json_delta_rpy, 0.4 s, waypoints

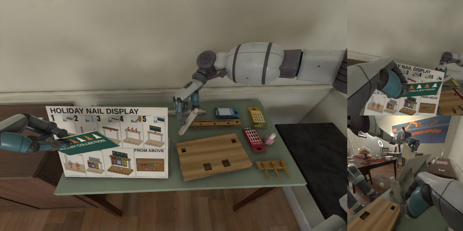R 545 -237 921, -52 16 -84, 6 99 16, 3, tips 21 42 153, 24 75 154, 9 56 79. L 511 165 1061, -14 -72 -68, -98 18 1, 0, tips 22 -51 153, 25 -69 154, 9 -56 79. Base. Camera 191 -30 1430, 60 -25 -76, -38 -92 0

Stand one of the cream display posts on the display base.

{"right": {"position": {"x": -49.7, "y": 26.0, "z": 15.8}, "rotation": {"roll": -7.7, "pitch": 10.9, "yaw": -10.0}, "grip": 0.00, "thumb": {"thumb_x": 1.2, "thumb_y": 10.9, "thumb_z": -3.0}, "index": {"index_x": 1.4, "index_y": -10.8, "index_z": -3.2}, "middle": {"middle_x": 0.0, "middle_y": 0.0, "middle_z": -0.1}}, "left": {"position": {"x": 0.1, "y": 0.3, "z": -0.1}, "thumb": {"thumb_x": 1.5, "thumb_y": -9.9, "thumb_z": -3.2}, "index": {"index_x": 1.2, "index_y": 9.2, "index_z": -3.1}, "middle": {"middle_x": 0.0, "middle_y": 0.5, "middle_z": 0.3}}, "base": {"forward": 0.0, "left": -0.1, "turn_left": 0.0}}
